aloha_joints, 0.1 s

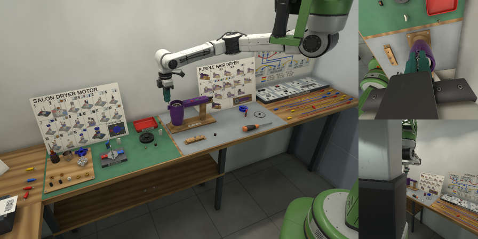R joints 15 79 -94 73 81 -84 4, 947 168 205, 0 0 -100, 82 -57 0, 8. Torso joints 523. Base. Camera 290 1051 793, 46 -70 -55, -84 -53 -3
[0.263, 1.387, -1.633, 1.278, 1.411, -1.460, 0.065, 0.08, 0.523, 0.000, 0.000, 0.000]

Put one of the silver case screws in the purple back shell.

[0.260, 1.368, -1.640, 1.268, 1.396, -1.447, 0.063, 0.00, 0.523, 0.000, 0.000, 0.000]
